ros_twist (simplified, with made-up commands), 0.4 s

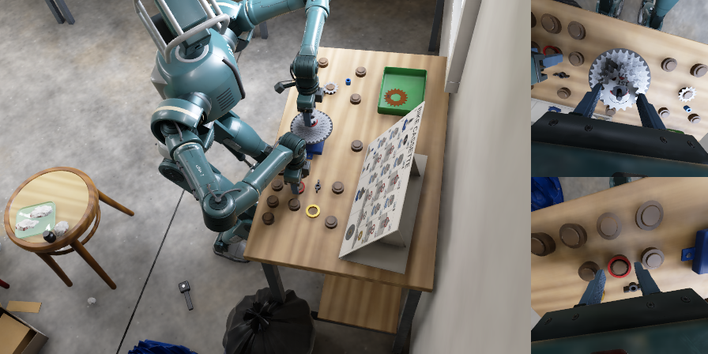R 373 -191 42, 0 0 -100, -3 100 0, 51. L 376 2 153, 1 -1 -100, -3 100 -1, 63. Base. Camera 691 -1012 1462, -25 48 -84, 95 27 -13

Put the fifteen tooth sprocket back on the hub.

right_twist: {linear: {x: 0.000, y: -0.001, z: -0.001}, angular: {x: 0.00, y: 0.00, z: 0.00}}
right_gripper: {position: 0.051}
left_twist: {linear: {x: 0.000, y: -0.001, z: -0.017}, angular: {x: 0.01, y: 0.00, z: 0.00}}
left_gripper: {position: 0.053}
cmd_vel: {linear: {x: 0.000, y: 0.000}, angular: {z: 0.000}}
